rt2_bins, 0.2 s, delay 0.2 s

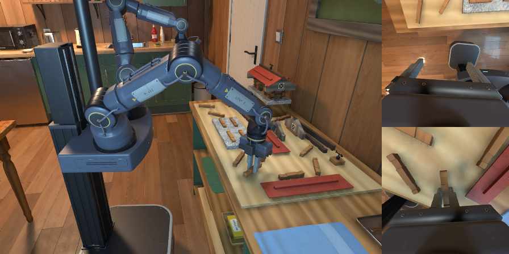R 582 -223 46, 0 0 -100, 68 -74 0, 15. L 317 330 284, 0 0 -100, 0 -100 0, 110. Base. Camera 345 -1008 610, 1 90 -44, 100 -2 -1

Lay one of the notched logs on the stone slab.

0 127 162 132 129 127 106 254 128 128 128 128 128 128 0 128 128 128
